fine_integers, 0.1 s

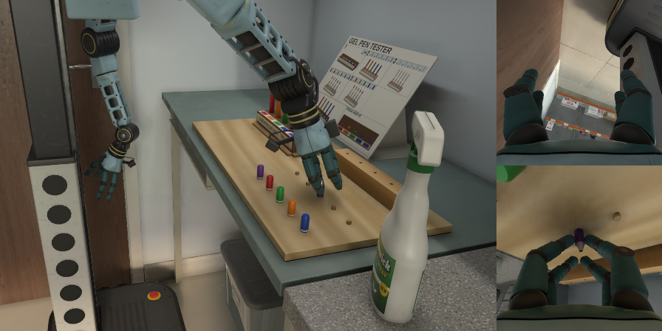R 433 -481 958, 37 -21 -91, 49 87 0, 12, tips 19 -13 131, 19 15 132, -19 9 131, -19 -10 131. L -20 283 643, -51 9 -86, 27 -93 -25, 112, tips 19 66 131, 19 -66 131, -19 -66 131, -19 66 131. Base. Camera 15 -1149 1323, 32 86 -40, 94 -32 5
43345,-48115,95819,6943,26226,-1501,1203,1894,-1328,13101,1857,1495,13160,-1857,903,13112,-1857,-968,13098,-2030,28280,64277,-28285,-4855,7475,11170,1856,6606,13106,1857,-6612,13102,-1857,-6613,13102,-1857,6608,13104,0,0,0

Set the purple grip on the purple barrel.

43361,-48124,95806,6945,26226,-1501,1059,1894,-1264,13063,1857,1367,13120,-1857,403,13112,-1857,-468,13097,-2044,28276,64283,-28285,-4854,7476,11170,1857,6611,13104,1857,-6614,13101,-1857,-6613,13101,-1857,6613,13101,4,14,-1
